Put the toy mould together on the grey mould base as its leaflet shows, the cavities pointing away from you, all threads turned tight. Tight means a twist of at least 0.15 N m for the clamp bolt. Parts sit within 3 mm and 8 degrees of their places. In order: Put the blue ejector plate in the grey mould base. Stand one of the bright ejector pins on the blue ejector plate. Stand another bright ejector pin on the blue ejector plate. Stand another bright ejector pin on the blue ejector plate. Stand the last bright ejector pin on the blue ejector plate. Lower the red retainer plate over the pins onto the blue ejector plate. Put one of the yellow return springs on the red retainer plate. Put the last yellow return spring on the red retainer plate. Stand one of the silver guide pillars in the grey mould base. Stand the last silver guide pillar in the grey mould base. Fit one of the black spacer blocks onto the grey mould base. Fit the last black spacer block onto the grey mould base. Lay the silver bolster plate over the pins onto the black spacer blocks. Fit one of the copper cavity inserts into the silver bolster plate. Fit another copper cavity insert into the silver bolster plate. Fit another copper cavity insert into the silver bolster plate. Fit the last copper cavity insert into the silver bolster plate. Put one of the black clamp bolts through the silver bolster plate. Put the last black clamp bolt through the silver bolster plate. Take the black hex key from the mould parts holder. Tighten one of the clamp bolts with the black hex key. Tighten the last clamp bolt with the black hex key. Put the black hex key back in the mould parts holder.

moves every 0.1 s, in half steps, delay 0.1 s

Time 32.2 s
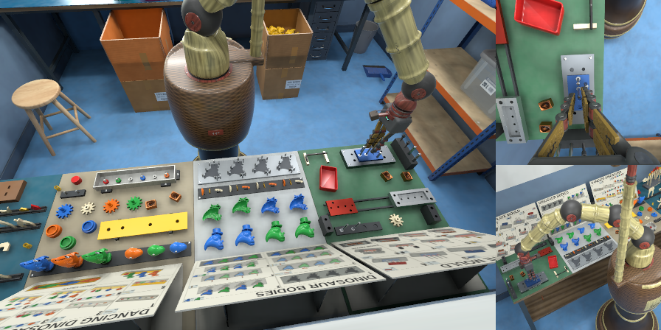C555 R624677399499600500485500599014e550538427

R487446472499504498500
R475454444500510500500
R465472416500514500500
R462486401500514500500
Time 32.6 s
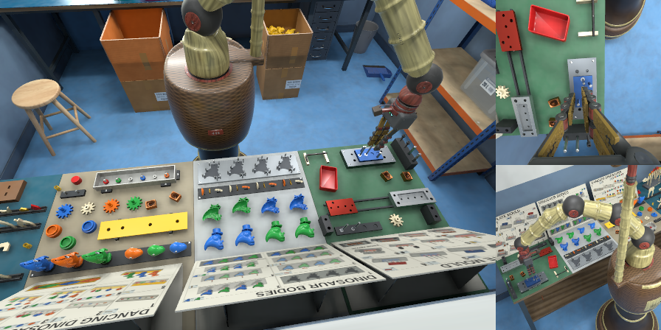C555 R621668391499600500490500599014e545533422

R458498397500514500500
R458500397500516500506
R459502398500516500500
R458502399500516500500
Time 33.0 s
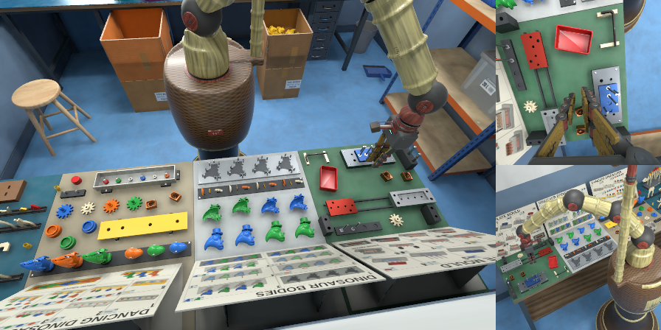C555 R613668369500600500501500600014e541535411

R458506399497516500500
R458504397497516500500
R456506398497516500500
R459504398499516498500
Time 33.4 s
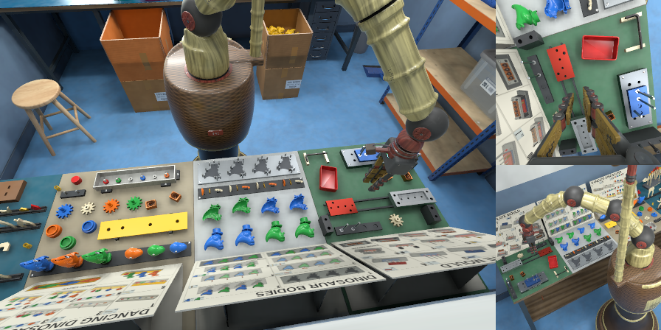C555 R605670347500600500512500599020e536540399

R460504403499514498500
R463504410500514500500
R471502431498510501500
R479500456497508500500
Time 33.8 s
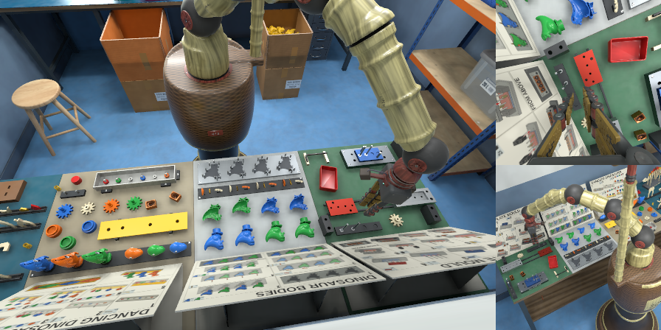C555 R597671327500600501522499598020e533547389

R489498478
hold
hold
hold
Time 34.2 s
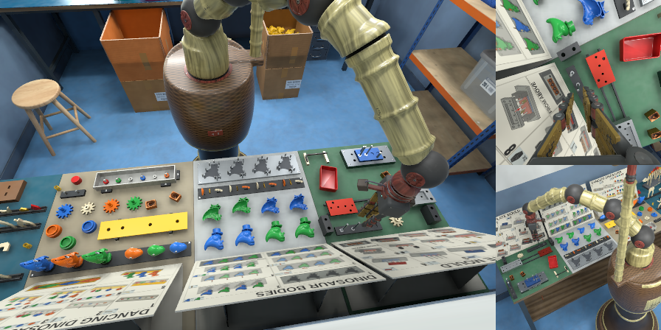C555 R595672323500600500524500597020e532547388

hold
hold
hold
R497512502
R497528502
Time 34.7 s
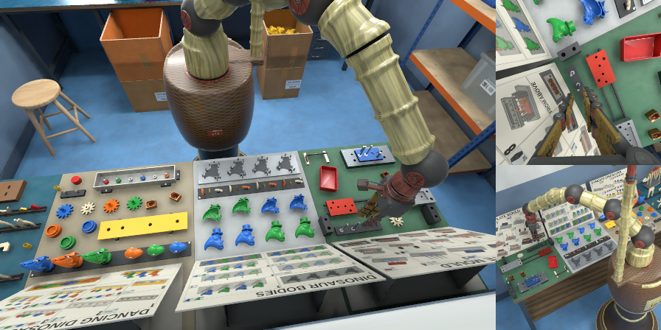C555 R595673323501600500524500597020e532548388

R497536502
R498528501500500500500
R497524502
R497520502
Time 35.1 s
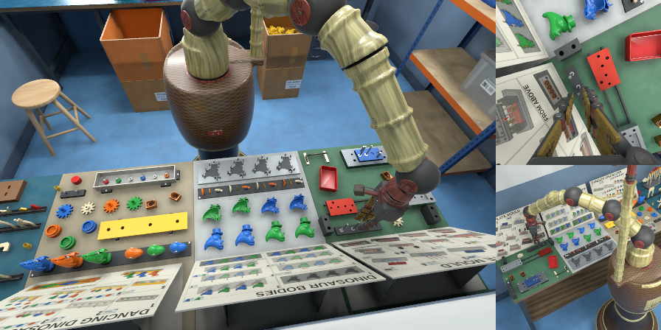C555 R595680323500600500524500597020e534553387

R498510501
hold
hold
R497496502500500500480
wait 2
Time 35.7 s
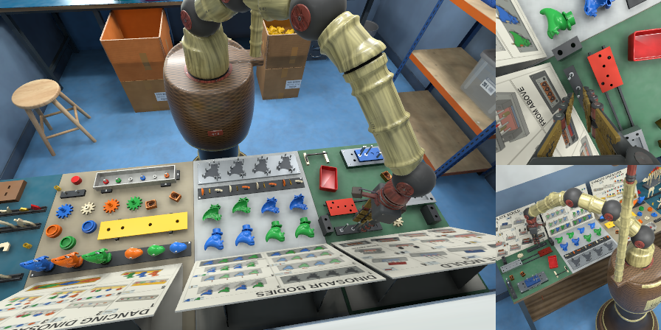C555 R595682323500600500524500597020e534554386

hold
hold
hold
hold
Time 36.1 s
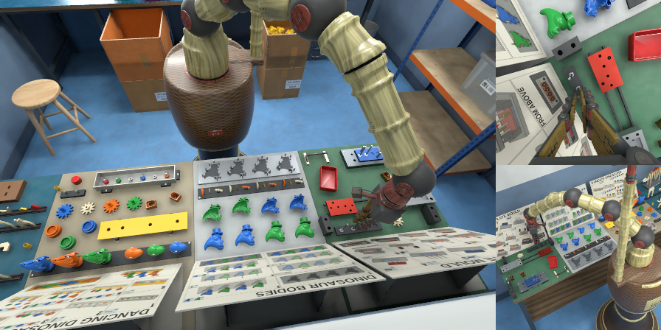C555 R595682323500600500524500597005e534554386

hold
hold
hold
hold
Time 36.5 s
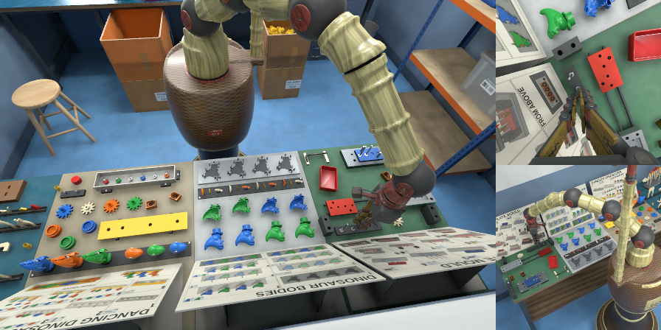C555 R595682323500600500524500597004e534554386

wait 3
R497474502
R499450506500498500500
R510430523500496500500
R517430547503494500500
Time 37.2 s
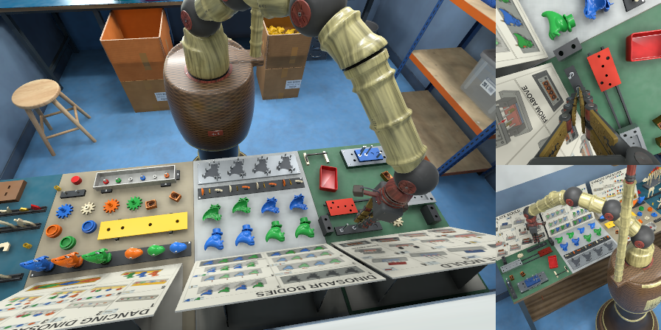C555 R596676323500600500524500597004e533549388

R531446572504490499500
R538466589504486499500
R543484598506486501500
R544488599507486500500
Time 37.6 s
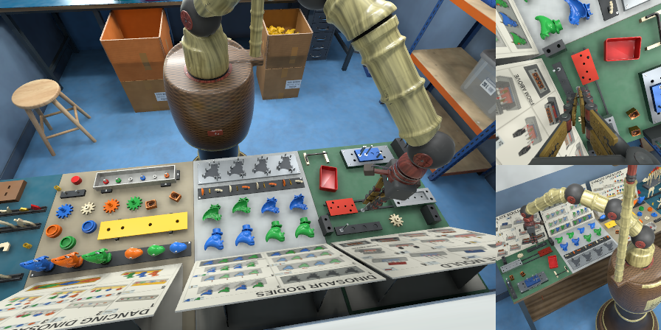C555 R604667341500600502515498599004e536541397

R543492598507486500500
R543496598506484498500
R543498598506484498500
R542498601507486500500
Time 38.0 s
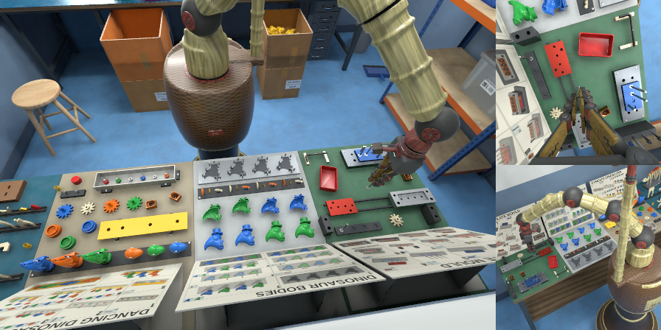C555 R612667358500600506505494600004e541538406

R542500601507486500500
R543502598506486501500
R543502598504486499500
R543504598506486498500
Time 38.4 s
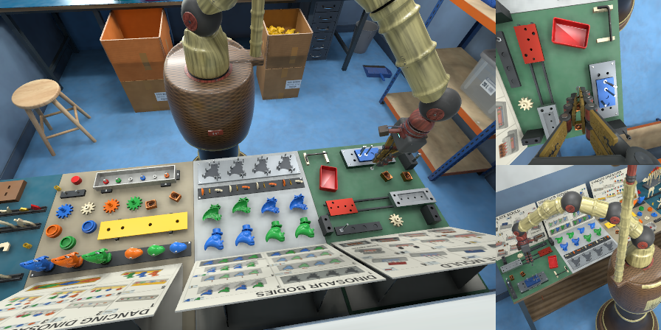C555 R623668381499600510494490599004e547539415

R539508593506486498500
R534514579506486501500
R522520553
R509526526
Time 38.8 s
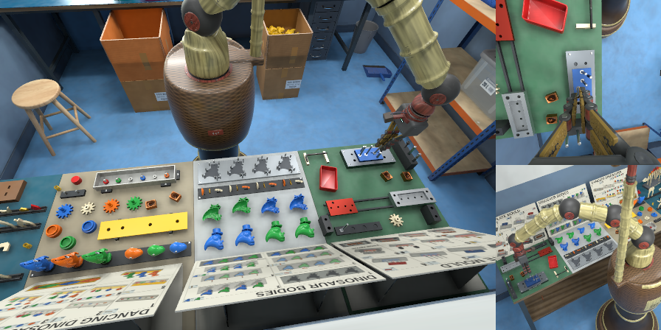C555 R630670396497599513485487598004e552542422

R500516507502500499500
Re511510494
hold
hold
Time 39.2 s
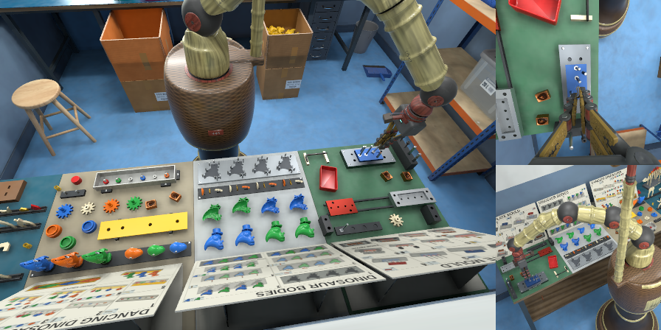C555 R631674398497599514485486598004e553543422

hold
hold
hold
hold
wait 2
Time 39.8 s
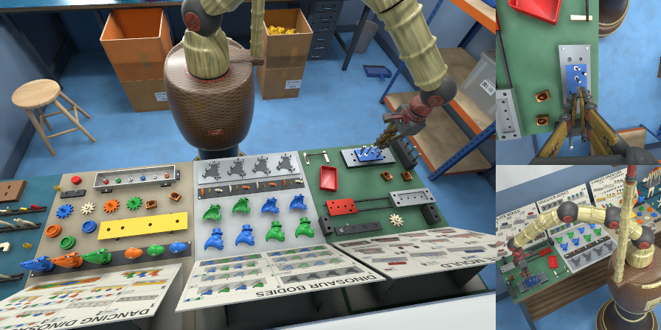C555 R631674398497599513485486598004e553543422

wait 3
R497504502
R497512502
R497514502
R498506501499500498500
R498502501493500498500
